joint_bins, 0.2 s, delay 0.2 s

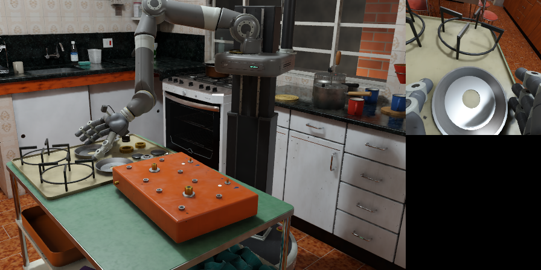R joints 62 74 27 106 20 -57 60, 599 -408 37, 63 -50 -59, -51 -84 16, 143, tips 0 -85 176, 30 81 178, 0 81 178, -30 81 178. Torso joints 942. Base. Camera 1651 640 545, -84 -44 -31, -47 88 1

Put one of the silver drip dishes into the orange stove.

128 128 128 128 128 128 128 207 128 123 129 128 129 128 128 129 128 128 131 128 128 128 128 128
